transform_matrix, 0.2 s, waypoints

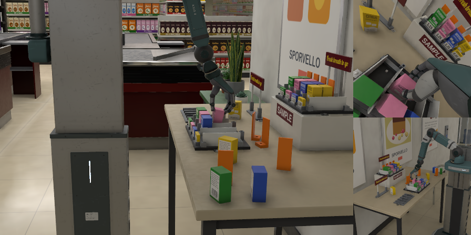R 65 -493 949, -2 20 -98, 1 -98 -20, 32, tips 16 22 124, 22 69 126, 4 70 125. Base. Camera -1682 -214 1348, 97 -6 -24, -6 -100 1
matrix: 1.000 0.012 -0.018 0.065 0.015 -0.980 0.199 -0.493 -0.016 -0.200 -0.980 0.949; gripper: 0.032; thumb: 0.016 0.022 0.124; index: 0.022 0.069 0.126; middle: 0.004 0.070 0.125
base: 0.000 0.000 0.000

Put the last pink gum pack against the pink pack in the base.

matrix: 1.000 0.010 -0.021 0.065 0.014 -0.980 0.198 -0.490 -0.019 -0.198 -0.980 0.939; gripper: 0.018; thumb: 0.017 0.030 0.123; index: 0.021 0.064 0.125; middle: 0.004 0.068 0.125
